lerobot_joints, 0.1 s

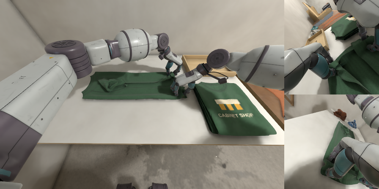R joints 124 66 -106 112 116 -50 -56, 615 -226 23, 1 2 -100, 4 100 2, 30, tips 21 17 153, 29 68 155, 6 67 155. L joints 115 10 -92 69 107 -52 -39, 798 -220 24, 1 -3 -100, -3 100 -3, 12, tips 21 -38 154, 30 -72 156, 6 -69 155. Torso joints 352. Base. Head 0 52. Camera 233 0 495, 62 0 -79, 0 -100 0
{"right_j1.pos": 123.9, "right_j2.pos": 66.0, "right_j3.pos": -105.7, "right_j4.pos": 112.2, "right_j5.pos": 116.4, "right_j6.pos": -50.3, "right_j7.pos": -56.1, "right_grip.pos": 25, "right_thumb_x.pos": 20.9, "right_thumb_y.pos": 17.4, "right_thumb_z.pos": 153.1, "right_index_x.pos": 29.3, "right_index_y.pos": 67.6, "right_index_z.pos": 154.8, "right_middle_x.pos": 5.7, "right_middle_y.pos": 67.1, "right_middle_z.pos": 154.7, "left_j1.pos": 114.9, "left_j2.pos": 10.0, "left_j3.pos": -91.9, "left_j4.pos": 68.5, "left_j5.pos": 106.9, "left_j6.pos": -51.7, "left_j7.pos": -38.6, "left_grip.pos": 10, "left_thumb_x.pos": 20.9, "left_thumb_y.pos": -38.0, "left_thumb_z.pos": 153.5, "left_index_x.pos": 30.0, "left_index_y.pos": -72.2, "left_index_z.pos": 155.6, "left_middle_x.pos": 6.2, "left_middle_y.pos": -68.7, "left_middle_z.pos": 155.2, "t1.pos": 352.2, "forward.pos": 0.0, "left.pos": 0.0, "turn_left.pos": 0.0, "pan.pos": 0.0, "tilt.pos": 52.0}

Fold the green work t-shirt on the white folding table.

{"right_j1.pos": 123.2, "right_j2.pos": 65.7, "right_j3.pos": -105.7, "right_j4.pos": 111.8, "right_j5.pos": 116.7, "right_j6.pos": -49.8, "right_j7.pos": -56.7, "right_grip.pos": 9, "right_thumb_x.pos": 22.0, "right_thumb_y.pos": 20.4, "right_thumb_z.pos": 153.0, "right_index_x.pos": 29.8, "right_index_y.pos": 62.0, "right_index_z.pos": 154.8, "right_middle_x.pos": 5.7, "right_middle_y.pos": 61.6, "right_middle_z.pos": 154.7, "left_j1.pos": 114.6, "left_j2.pos": 10.1, "left_j3.pos": -92.0, "left_j4.pos": 68.2, "left_j5.pos": 106.9, "left_j6.pos": -51.9, "left_j7.pos": -39.0, "left_grip.pos": 0, "left_thumb_x.pos": 21.4, "left_thumb_y.pos": -44.5, "left_thumb_z.pos": 153.5, "left_index_x.pos": 30.0, "left_index_y.pos": -70.6, "left_index_z.pos": 154.4, "left_middle_x.pos": 6.2, "left_middle_y.pos": -64.0, "left_middle_z.pos": 154.4, "t1.pos": 351.8, "forward.pos": -0.1, "left.pos": 0.0, "turn_left.pos": 0.0, "pan.pos": 0.0, "tilt.pos": 52.0}
